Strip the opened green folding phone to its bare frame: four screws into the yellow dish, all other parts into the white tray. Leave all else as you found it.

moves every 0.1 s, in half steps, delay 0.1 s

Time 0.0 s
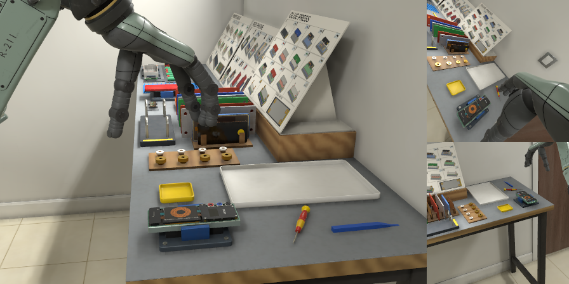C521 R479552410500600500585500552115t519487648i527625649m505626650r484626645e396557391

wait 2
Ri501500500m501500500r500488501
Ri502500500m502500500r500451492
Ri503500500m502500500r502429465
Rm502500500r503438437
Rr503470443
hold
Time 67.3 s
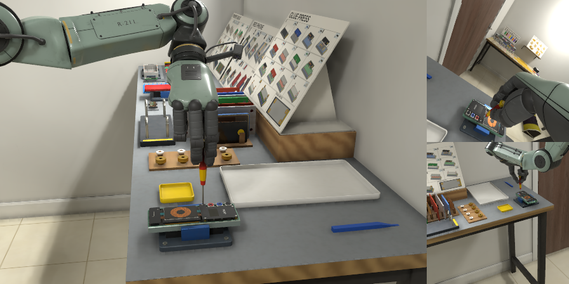C521 R494574430501599488508488401001t521545649i531566650m508563649r486550570e411522427

R500502500
R498494500
R498486500
R500486500t501505499
R500492500t501504499i499495499m501500500r500500501
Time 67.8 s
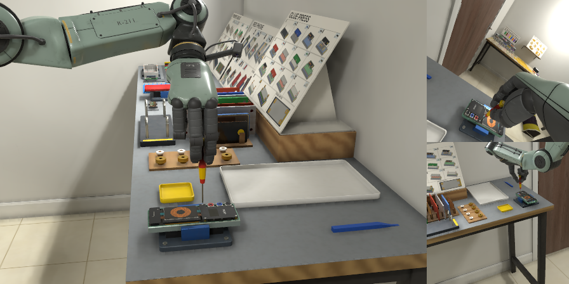C521 R494573430500599488508488401001t521545649i531566650m508563649r486550569e411522427

R500496500r500500502
hold
hold
hold
R498502500500500496500
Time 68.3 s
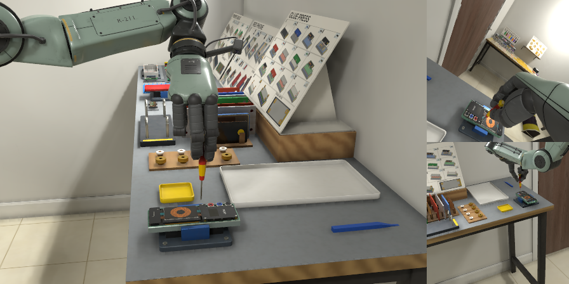C521 R494572430500599488508488401001t521544649i532566651m508563650r486550571e411522427

R498506500500500492500
R498508500
R498510500
R500512500
R500510500
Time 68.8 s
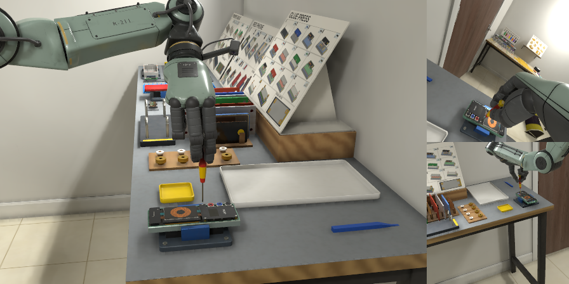C521 R494574430504599488507488401001t521544649i532566651m508563650r486550571e409523426

hold
Rt501505499i498495498
Ri498494498
Rt501507498r500500499
hold
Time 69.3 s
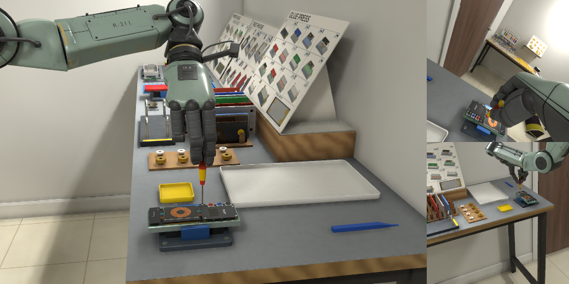C521 R494574430504599488507488401001t521544649i531566651m508563649r486550571e409523426

hold
R498504498498478500500t501506498i498494497r500500499
R496504498500452500500
R494504496500434500500
R492504496500422500500
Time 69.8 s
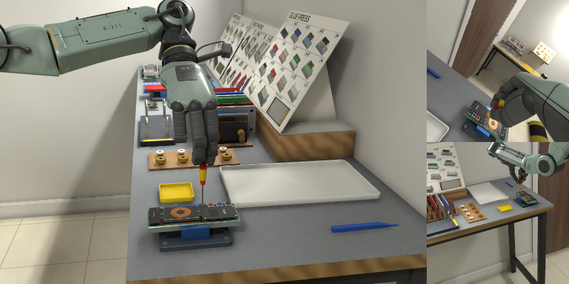C521 R494574430506599489524488404001t522545649i531567650m508563649r486550570e403527423

R494504496500420500500
R496504494500424498500
R498504494502426498500
R498504494502430498500
R498504496500438498500
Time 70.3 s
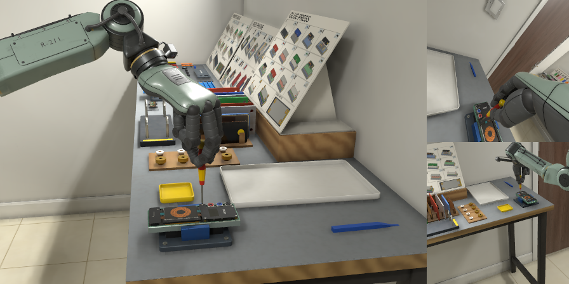C521 R493574429511599495582488444001t522545648i531567650m508563649r486550570e382536410

R498502496500444498500
R498504496502446500500
R500504496502446500500
R500504494500448498500
R500504494500448498500
